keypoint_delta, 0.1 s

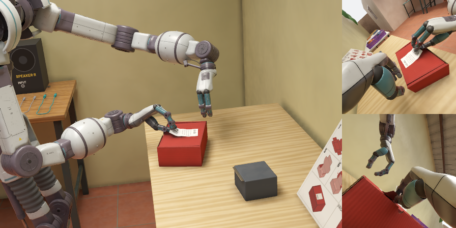R -60 714 1767, 75 47 -46, 50 -86 -8, 0, tips 22 48 153, 30 64 154, 6 66 154. L 91 690 1860, 6 100 -3, 14 2 99, 29, tips 21 -33 153, 30 -82 154, 5 -83 154. Base. Camera 823, -3 35 94, 100 8 0

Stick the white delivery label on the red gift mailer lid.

R502500503497501495497501495t503509497i500495498m500496498 L500500500t500500500i500500500m500500500 B500500500
